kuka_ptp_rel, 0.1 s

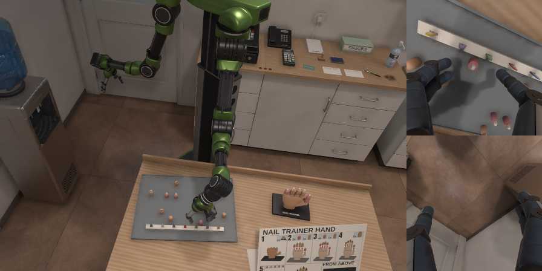R joints 59 12 79 -36 -111 -66, 248 -611 864, 0 0 -100, 100 0 0, 126, tips 0 -75 146, 12 74 147, -12 74 147. L joints 43 19 79 37 -83 110, 512 533 920, 0 0 -100, 89 -45 0, 69, tips 0 44 145, 12 -43 146, -12 -42 146. Torso joints 735. Base. Camera 1062 1015 2182, -52 -48 -71, -72 69 6

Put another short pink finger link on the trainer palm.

L: PTP_REL {A1 0.01, A2 0.05, A3 -0.71, A4 0.09, A5 0.35, A6 -0.61}
L: GRIP(58.2)
L: SET_thumb({thumb_x 0.0, thumb_y -6.1, thumb_z 0.0})
L: SET_index({index_x 0.0, index_y 6.2, index_z 0.0})
L: SET_middle({middle_x 0.0, middle_y 6.2, middle_z 0.0})
